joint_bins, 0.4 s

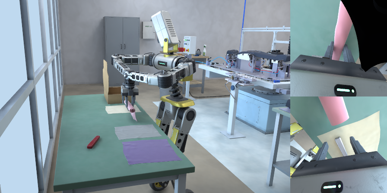R joints 91 31 -106 118 -96 76 -157, 346 -81 77, 0 0 -100, 90 -43 0, 70. L joints 79 26 -87 102 80 -90 -30, 411 60 95, 0 0 -100, -96 27 0, 29. Torso joints 455. Base. Camera 1180 1539 580, -50 -83 -25, -86 51 2

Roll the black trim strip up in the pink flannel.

128 128 128 128 128 128 128 161 135 117 134 102 135 123 113 53 128 128 128 128
